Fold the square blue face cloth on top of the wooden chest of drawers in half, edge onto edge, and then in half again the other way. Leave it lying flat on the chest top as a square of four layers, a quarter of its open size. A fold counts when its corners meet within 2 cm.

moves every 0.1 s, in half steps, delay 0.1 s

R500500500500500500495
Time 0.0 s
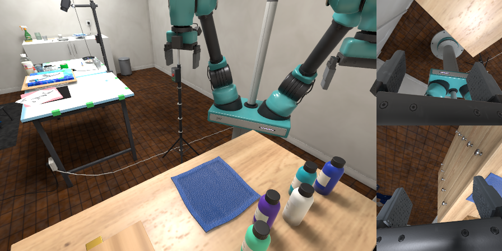C533 R497546423500600499591500459094 L601544358501600501409500540094

R506508490500496500500
R515520474499490502488
R528534451501484503500
R539548434500476504489
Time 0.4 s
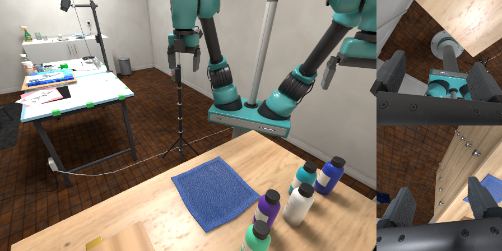C533 R499549419499600499593501464079 L601544358501600500409500540094

R546558424500472504500
R547558422499472504489
R547560420499472504500
R547558422499472504489
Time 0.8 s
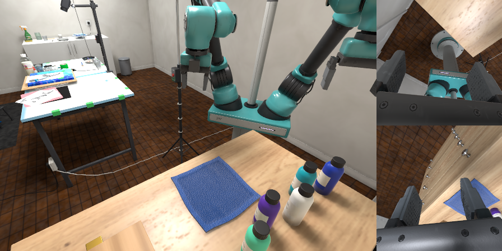C533 R509561402496600499599504484060 L601544358501600500409500540094

R547558420500470504500
R546558424500470504489
R547560422499472504500
R547558422499472504490
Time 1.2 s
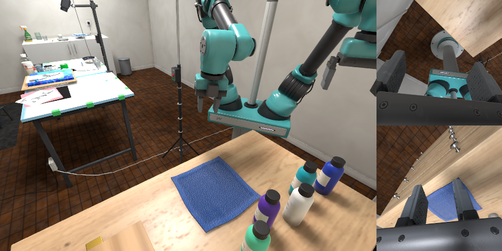C533 R520575383493600498599507508040 L601544358501600500409500540094

R547558420499472504500
R547558422499472504493
R544560423499472504500
R543562425499472504500
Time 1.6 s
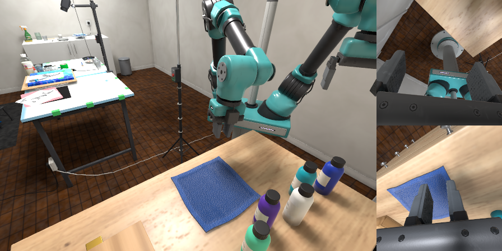C533 R530588365490599496595510529024 L601544358501600500409500540094

R541564430499474504500
R537562440499478504500
R529554449499482504500
R521540463499486502500
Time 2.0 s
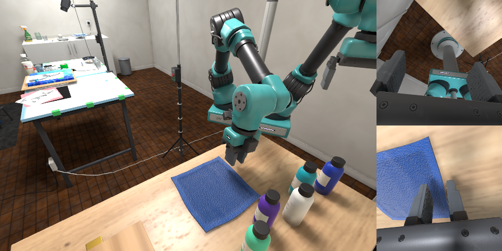C533 R537600353489599494589513544024 L601544358501600500409500540094

R513524479
R506510491
hold
hold
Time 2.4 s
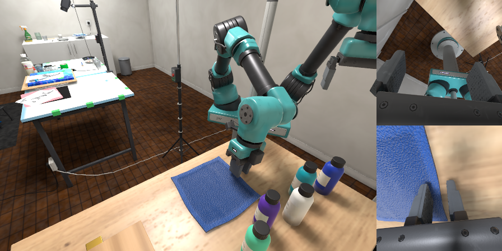C533 R539605349488599493587513548024 L601544358501600501409500540094

hold
R499502497499498502500
R499506493
R500510494
R499510497
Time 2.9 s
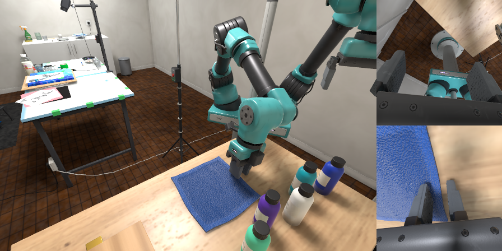C533 R539606348488599493586514549024 L601544358501600501409500540094

R500510500
R500510500
R500510500
R500512500
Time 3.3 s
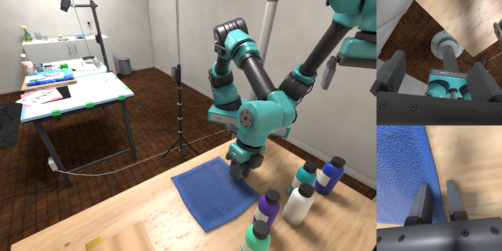C533 R539607348488599493586514549024 L601544358501600500409500540094

R500500500
hold
hold
hold
hold
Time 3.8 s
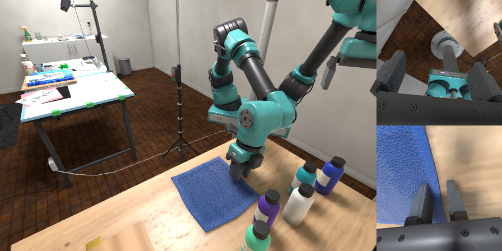C533 R539607348488599493586514549024 L601544358501600501409500540094

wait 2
R500502500
R500504500500500500476
hold
R498504499
hold
R500506500
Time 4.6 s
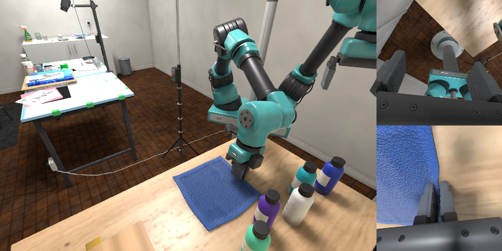C533 R539607348488599493586514549004 L601544358501600500409500540094

R500510500
hold
hold
R491488494499500502500
R481472488499500504500
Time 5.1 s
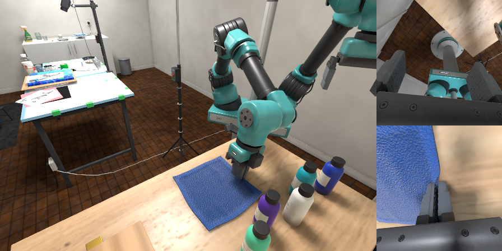C533 R538606347487599493586515549003 L601544358501600501409500540094

R466456478497500507500
R449442466493500512500
R433448458489500517500
R421468451487500523500
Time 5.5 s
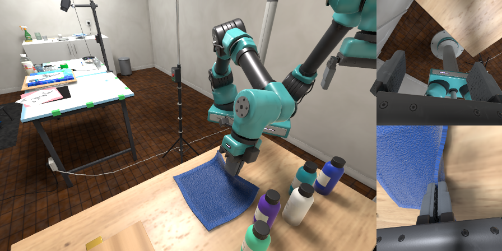C533 R530596342481597489585522548003 L601544358501600500409500540094

R418492447485500526500
R421508449486500524500
R429524456491500518500
R441532464494500510500
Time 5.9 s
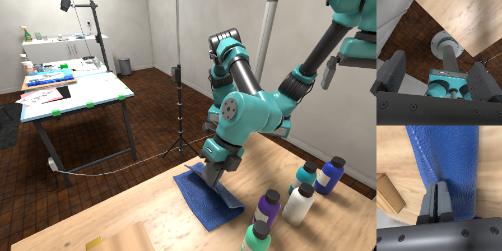C533 R513595331465592481580540545002 L601544358501600500409500540094

R457538472
R473538482
R488532493
R498520499
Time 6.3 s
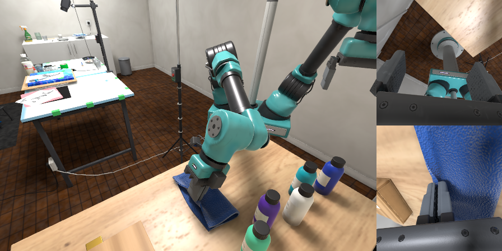C533 R504604326462590479578543544002 L601544358501600500409500540094

R502510501
hold
hold
R500502500500500500515
hold
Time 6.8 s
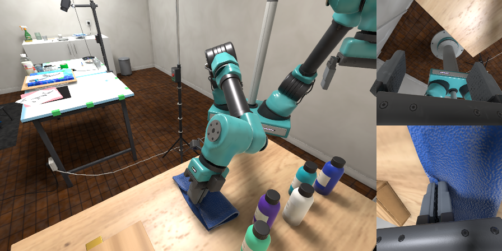C533 R504605326462590479578544544002 L601544358501600501409500540094

hold
hold
R502502501500500500509
R502488501
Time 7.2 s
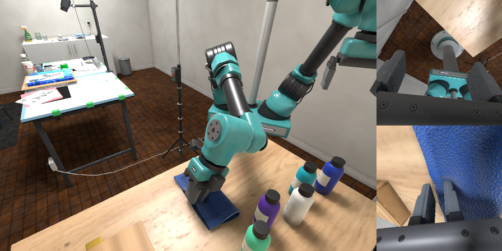C533 R504605326462590479578544544017 L601544358501600501409500540094

R502476501502496501500
R499462508503484499500
R498460516505470498500
R494470521508456497500
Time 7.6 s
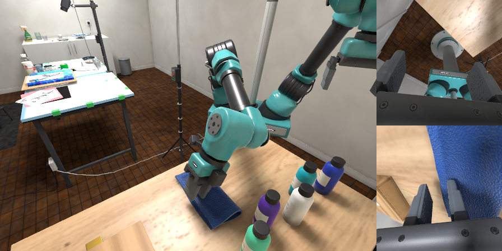C533 R505600327463590478576543549026 L601544358501600501409500540094

R491488522510448497500
R487494527510444497500
R489496528510442496500
R489496528510442496500
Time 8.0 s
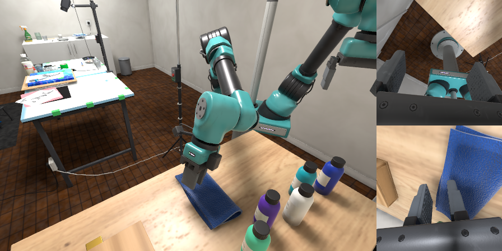C533 R503596333476593471549537579026 L601544358500600501409500540094

R491498529510442497500
R488498530510442497500
R488502530512440496500
R488506530512440496500
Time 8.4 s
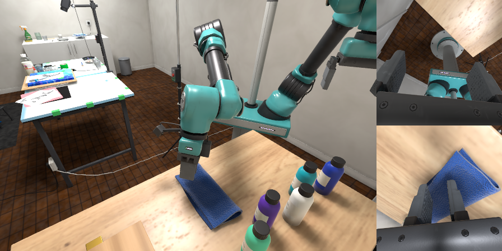C533 R500595339491595471511530595026 L601544358500600501409500540094

R489512532510442497500
R488520534510442497500
R488524534510444496500
R489522528510454497500
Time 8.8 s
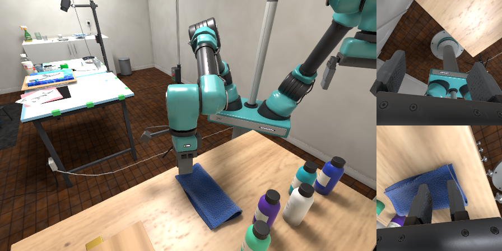C533 R498598345503597477475523594026 L601544358500600501409500540094

R492518520507466499500
R498510510503482499500
hold
hold
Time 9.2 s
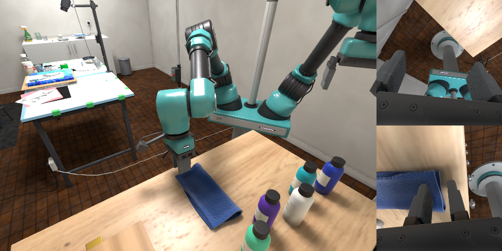C533 R496602350510598483451519585026 L601544358501600501409500540094

hold
R501502498
R501506496
R503510497502500501500
R503510497
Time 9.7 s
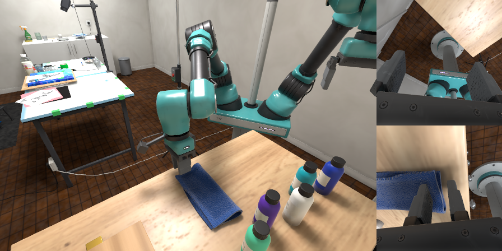C533 R497603350509598484451519585026 L601544358501600500409500540094

R504510495
R502510494
R502510494
R501510496
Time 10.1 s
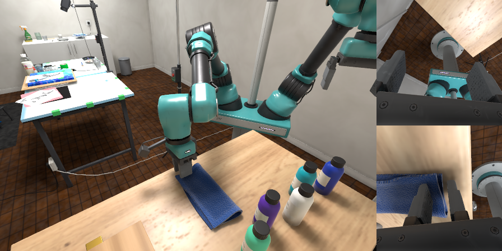C533 R497605348509598484451519585026 L601544358501600500409500540094

R501510498
R500512500
R500512500
R500512500
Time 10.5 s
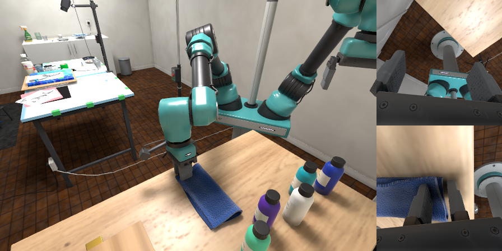C533 R498607348509598484451519585026 L601544358501600500409500540094

R500500500
hold
hold
hold
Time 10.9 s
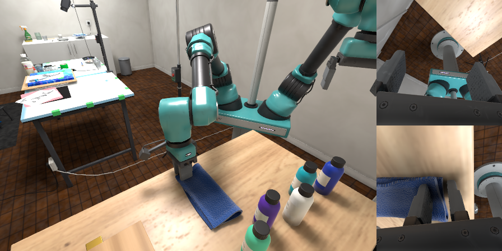C533 R498607348509598484451519585026 L601544358501600501409500540094

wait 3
R500504500
R500504500500500500474
hold
hold
R500504500
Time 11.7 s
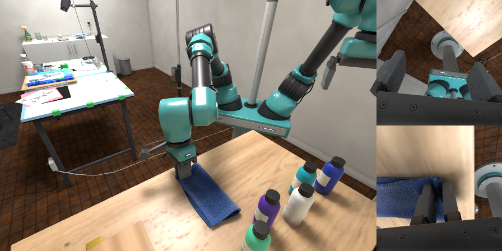C533 R498607348509598483451519585006 L601544358501600500409500540094

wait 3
R500508500
hold
hold
R506488491498500499500
R512474481496500499500
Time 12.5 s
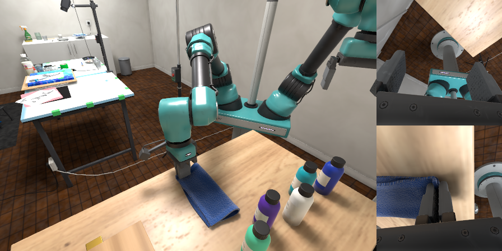C533 R498607348509598483451519585004 L601544358501600500409500540094

R522458468493500495500
R529448455488500493500
R536448443480500490500
R539464434474502485500
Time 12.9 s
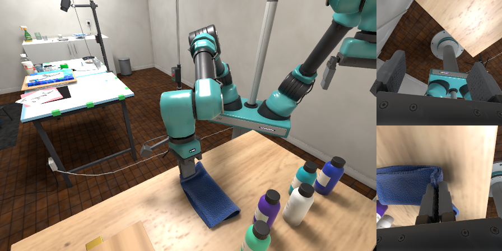C533 R502598342512597478452525584004 L601544358501600500409500540094

R540484432471502482500
R540502432470500484500
R538516438477500487500
R535524445486500492500
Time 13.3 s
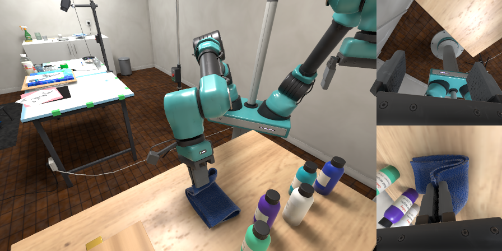C533 R511594325524588458457548576004 L601544358501600500409500540094

R525530458493500497500
R516532472
R508528486
R501518496
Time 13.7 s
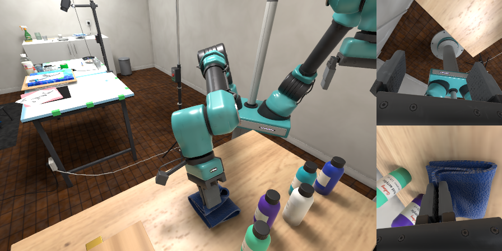C533 R516601317526585454458552574004 L601544358501600500409500540094

R499510502
R499504502
hold
hold
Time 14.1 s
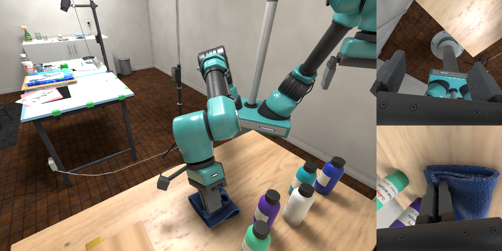C533 R516602317526585454458553574004 L601544358501600501409500540094

hold
hold
hold
R500502500500500500516
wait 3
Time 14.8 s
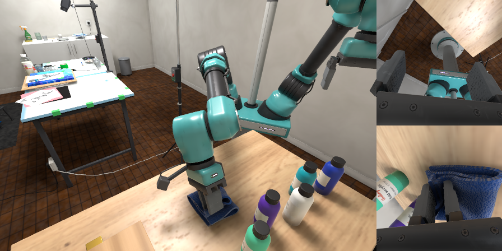C533 R516602317526585454458553574020 L601544358501600501409500540094

R500496500500500500507
R500480500
R504468501499500497500
R516458504
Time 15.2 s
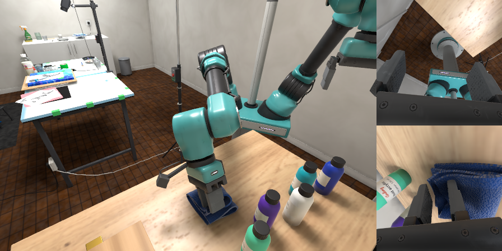C533 R517598317526585454459553574027 L601544358501600501409500540094

R533464509500500500500
R552488515
R552516515
R533536509
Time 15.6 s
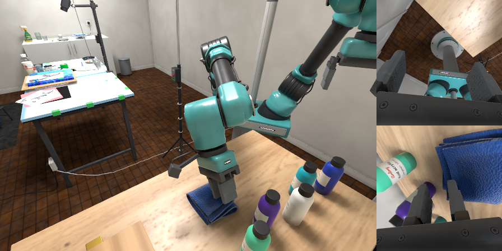C533 R525595320526585454458553574027 L601544358501600501409500540094

R516544504
R504536501
R500520500
hold
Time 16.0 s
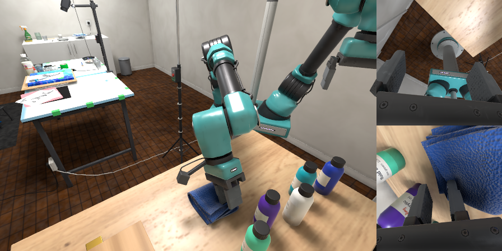C533 R528602320526585453459553574026 L601544358501600500409500540094

R500510500500500500503
R502510501500500500503
hold
hold
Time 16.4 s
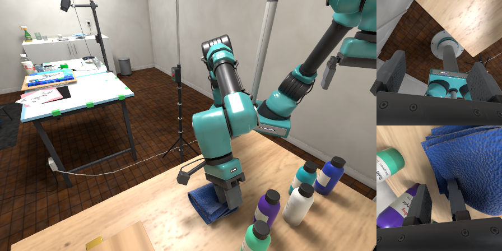C533 R528602320526584453458554573028 L601544358501600500409500540094

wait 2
R499490504
R493472508503500499509
R473452513
R453440516502500501523
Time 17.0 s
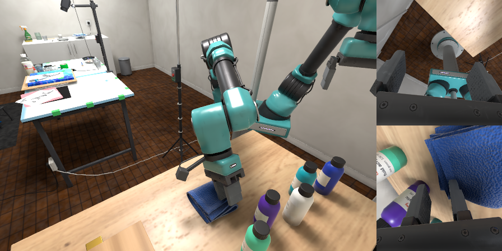C533 R525597322526585454459553574037 L601544358501600501409500540094

R432446518
R420458515500500500525
R412468514
R415470513500498500518
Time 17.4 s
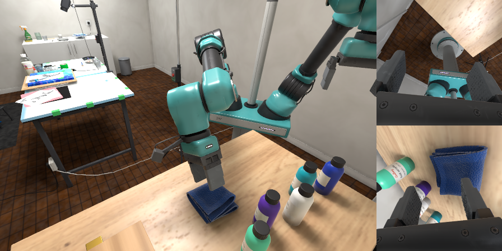C533 R509587326526585454458553574071 L601544358500600501409500540094

R428476512
R449482508
R474492505
hold
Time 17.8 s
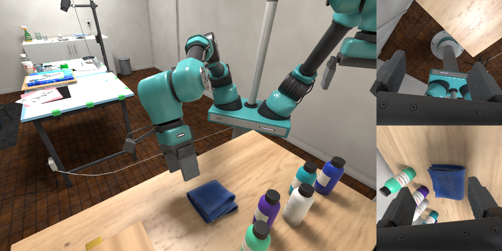C533 R497583328526585455458553574080 L601544358501600501409500540094

R500500500
hold
R503500499
R510498496501502507500
R522498494504506517500
R536498491506508528500
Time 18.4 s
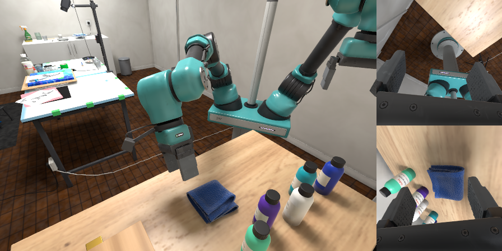C533 R499582327523586455457550575080 L601544358501600501409500540094

R545496490507510535500
R550494488508510540500
R550492488508512540500
R548494487508512540500
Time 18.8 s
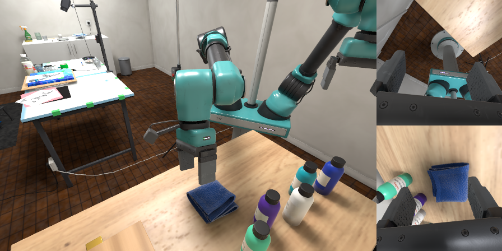C533 R509581325496591460451533581080 L601544358501600501409500540094

R546494488508510538500
R540496490507508531500
R528494494504506523500
R514498497504504512500
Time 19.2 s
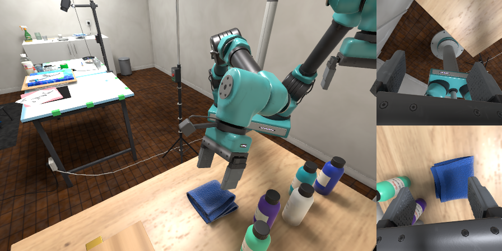C533 R518580323470589466451517586080 L601544358501600500409500540094

hold
R500500500500500500500
hold
hold
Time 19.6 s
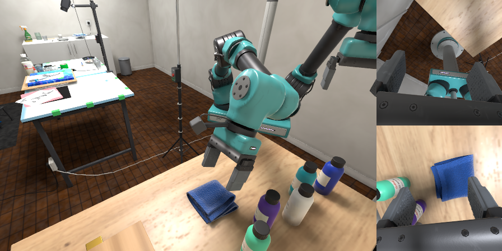C533 R519580323467588467452514586080 L601544358501600501409500540094

R487518499504500500492
R473538498511498500478
R461558495515498500500
R455564495516498498486
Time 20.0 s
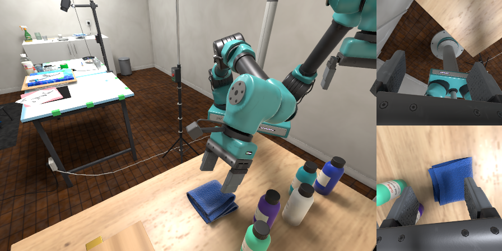C533 R516584322467590470451511587066 L601544358501600501409500540094

R461568495513500499500
R471564497511500500500
R486552498
R494542500
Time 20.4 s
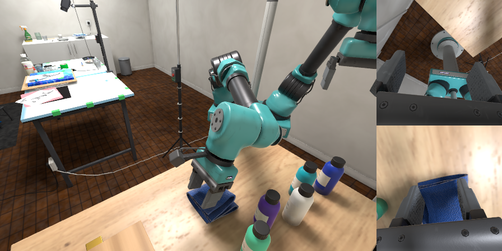C533 R508599321468593480451502587052 L601544358501600500409500540094

R500526500
R500516500
R500510500
hold
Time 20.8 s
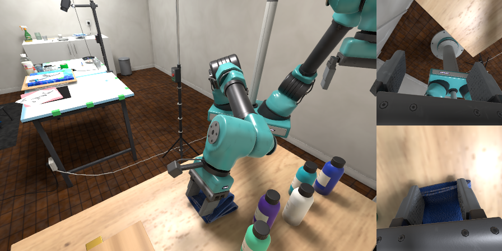C533 R507603321468593480451502587052 L601544358501600500409500540094

hold
R500494500
R499478502499500497506
R493460506494498489500
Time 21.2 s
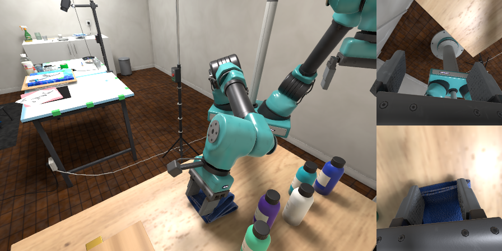C533 R507602321469593480451502587053 L601544358501600501409500540094

R486446509487496478513
R479448515482496469500
R475458518480496464509
R471460519477494461500
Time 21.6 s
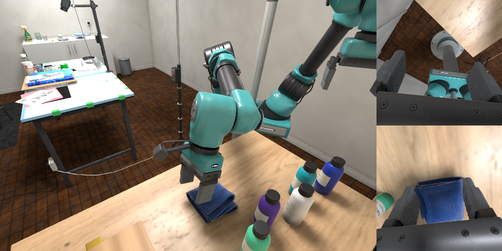C533 R503591324489594468451523584075 L601544358500600501409500540094

R474462517479494461505
R476468516483496467500
R485476511488496476500
R491488505492498488500
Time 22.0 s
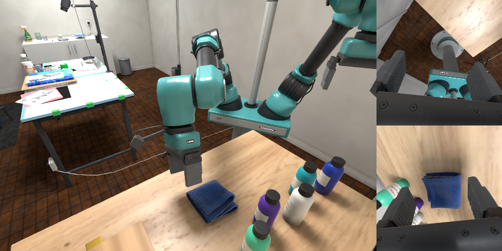C533 R498585328513589455456545577080 L601544358500600501409500540094

hold
hold
R500500500
hold
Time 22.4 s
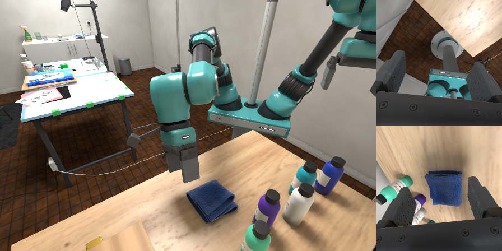C533 R498584328514588454457547577080 L601544358501600501409500540094

hold
hold
hold
hold
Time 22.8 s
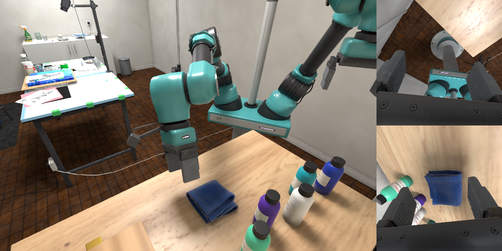C533 R498584328514588454457547577080 L601544358501600501409500540094

hold
hold
hold
hold
